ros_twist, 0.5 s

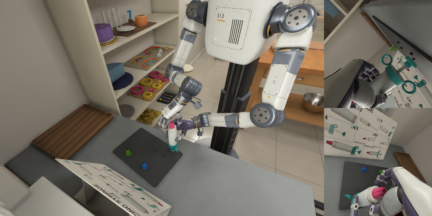R 470 -16 205, 0 2 -100, 92 -39 -1, 49, tips 15 14 124, 24 78 125, 6 78 125, -10 40 63, -21 39 57. L 470 -15 128, 96 27 4, -27 96 5, 36, tips 16 -20 124, 22 -71 125, 4 -71 125, -12 -72 121, -28 -69 109. Camera 840 399 787, -47 -61 -64, -76 65 -6

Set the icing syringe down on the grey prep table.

right_twist: {linear: {x: 0.001, y: -0.002, z: 0.095}, angular: {x: 0.00, y: 0.00, z: 0.00}}
right_gripper: {position: 0.049}
right_thumb: {thumb_x: 0.000, thumb_y: 0.000, thumb_z: 0.000}
right_index: {index_x: 0.000, index_y: 0.000, index_z: 0.000}
right_middle: {middle_x: 0.000, middle_y: 0.000, middle_z: 0.000}
right_ring: {ring_x: 0.000, ring_y: -0.001, ring_z: 0.002}
right_little: {little_x: -0.001, little_y: 0.000, little_z: 0.004}
left_twist: {linear: {x: 0.001, y: 0.006, z: -0.003}, angular: {x: -0.01, y: 0.05, z: 0.02}}
left_gripper: {position: 0.021}
left_thumb: {thumb_x: 0.000, thumb_y: 0.000, thumb_z: 0.000}
left_index: {index_x: 0.000, index_y: 0.000, index_z: 0.000}
left_middle: {middle_x: 0.000, middle_y: 0.000, middle_z: 0.000}
left_ring: {ring_x: 0.000, ring_y: 0.000, ring_z: 0.000}
left_little: {little_x: 0.000, little_y: 0.000, little_z: 0.000}
